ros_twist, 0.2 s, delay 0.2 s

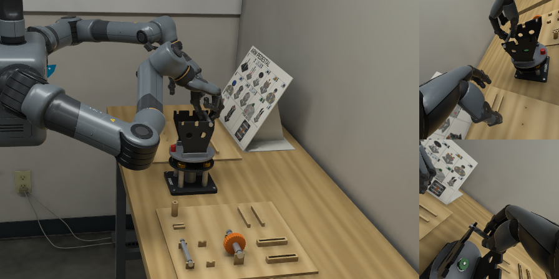R 581 -15 1083, 13 0 -99, 99 2 13, 10, tips 17 33 124, 25 59 125, 6 59 125, -13 42 57. L 557 206 1073, -1 0 -100, -78 63 1, 75, tips 17 -1 123, 28 -92 125, 6 -92 124, -13 -40 67. Base. Camera 171 -1664 1723, 23 89 -39, 97 -22 6

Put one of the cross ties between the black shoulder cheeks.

right_twist: {linear: {x: 0.008, y: -0.020, z: 0.152}, angular: {x: 0.00, y: 0.00, z: 0.00}}
right_gripper: {position: 0.028}
right_thumb: {thumb_x: 0.000, thumb_y: -0.043, thumb_z: 0.000}
right_index: {index_x: 0.006, index_y: 0.041, index_z: 0.000}
right_middle: {middle_x: 0.000, middle_y: 0.046, middle_z: -0.005}
right_ring: {ring_x: 0.000, ring_y: -0.002, ring_z: 0.025}
left_twist: {linear: {x: 0.000, y: 0.000, z: 0.000}, angular: {x: 0.00, y: 0.00, z: 0.00}}
left_gripper: {position: 0.076}
left_thumb: {thumb_x: 0.000, thumb_y: 0.000, thumb_z: 0.000}
left_index: {index_x: 0.000, index_y: 0.000, index_z: 0.000}
left_middle: {middle_x: 0.000, middle_y: 0.000, middle_z: 0.000}
left_ring: {ring_x: 0.000, ring_y: 0.000, ring_z: 0.000}
cmd_vel: {linear: {x: 0.000, y: 0.000}, angular: {z: 0.00}}
